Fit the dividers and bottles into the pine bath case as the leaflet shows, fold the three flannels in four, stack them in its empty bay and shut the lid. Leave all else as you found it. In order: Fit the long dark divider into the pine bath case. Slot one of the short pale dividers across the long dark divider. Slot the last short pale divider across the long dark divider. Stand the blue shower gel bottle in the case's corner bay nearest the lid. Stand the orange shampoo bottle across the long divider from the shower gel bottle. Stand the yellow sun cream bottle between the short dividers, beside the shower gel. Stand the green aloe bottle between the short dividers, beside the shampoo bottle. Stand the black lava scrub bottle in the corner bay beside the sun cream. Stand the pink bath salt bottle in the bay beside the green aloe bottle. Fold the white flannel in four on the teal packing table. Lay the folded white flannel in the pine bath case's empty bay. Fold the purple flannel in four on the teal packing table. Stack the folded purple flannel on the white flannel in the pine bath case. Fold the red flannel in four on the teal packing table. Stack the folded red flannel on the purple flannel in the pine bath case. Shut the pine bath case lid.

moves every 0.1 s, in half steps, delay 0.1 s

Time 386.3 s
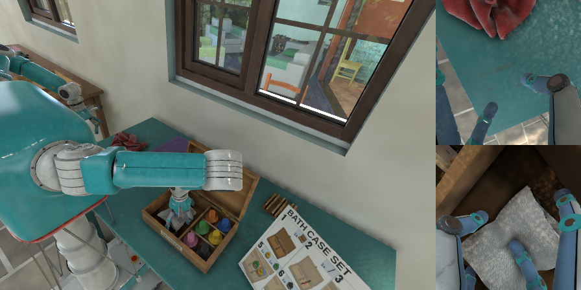C537 R477695375501600499419501559038t500459623i575500622m500510621r425500622e508588337 L352668470523597489596476489045t500529623i596500608m500471624r404500609e274586482

hold
hold
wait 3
Rt500511500m500494500
Rt500507504
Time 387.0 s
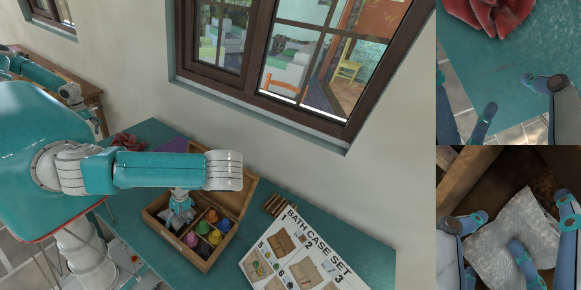C537 R477694375501600499419501559038t500459623i575500622m500510621r425500622e508588336 L352668470523597489596476489045t500529623i596500608m500471624r404500609e274586482

Rt500512501
Rt500519495
R503502496t500523492
Rt500520493
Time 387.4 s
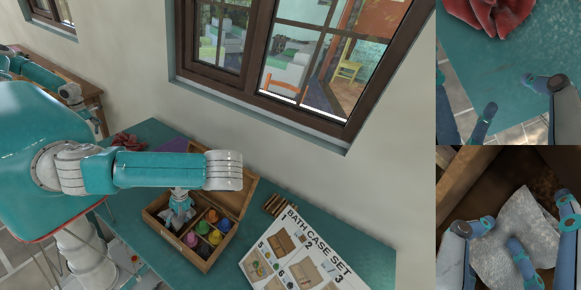C537 R477694375500600500419501559021t500472625i575500622m500506622r425500622e508588337 L352668470523597489596476489045t500529623i596500608m500471624r404500609e274586482

Rt500516494
Rt500515494m500497499
Rt500516493
Rt500516491
